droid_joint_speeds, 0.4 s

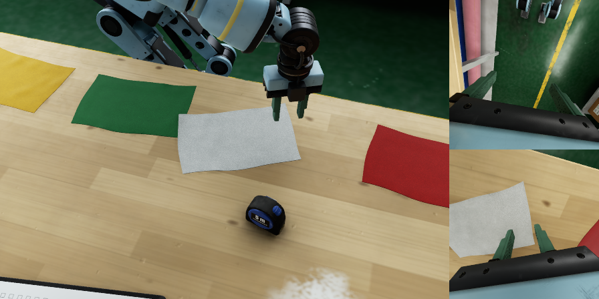R joints -2 115 13 102 107 -65 82, 453 -496 64, 0 -1 -100, 90 43 0, 42. L joints 144 9 -90 94 -67 92 -95, 432 -31 238, 0 0 -100, 0 100 0, 110. Torso joints 359. Camera 542 -1205 802, -20 60 -77, 96 30 -2

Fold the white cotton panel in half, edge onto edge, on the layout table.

[-0.08, 0.01, 0.02, -0.01, -0.01, 0.06, 0.01, 0.61, 0.00, 0.00, 0.00, 0.00, 0.00, 0.00, 0.00, 0.00, 0.000]
